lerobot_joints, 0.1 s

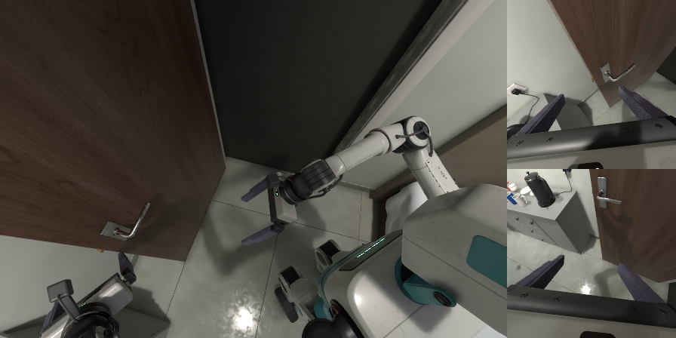R joints 110 0 -85 89 -79 55 36, 389 245 1105, 12 65 -75, 85 -45 -26, 128. L joints 70 89 -23 93 -107 100 5, 427 626 1187, 57 28 -77, 23 -96 -17, 128. Torso joints 333. Camera 265 311 1779, 34 -22 -91, -50 -87 2
{"right_j1.pos": 109.5, "right_j2.pos": 0.2, "right_j3.pos": -84.6, "right_j4.pos": 88.7, "right_j5.pos": -79.0, "right_j6.pos": 54.7, "right_j7.pos": 35.8, "right_grip.pos": 100, "left_j1.pos": 69.5, "left_j2.pos": 88.9, "left_j3.pos": -23.5, "left_j4.pos": 92.6, "left_j5.pos": -106.8, "left_j6.pos": 99.8, "left_j7.pos": 5.1, "left_grip.pos": 100, "t1.pos": 333.1}

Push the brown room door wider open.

{"done": true}
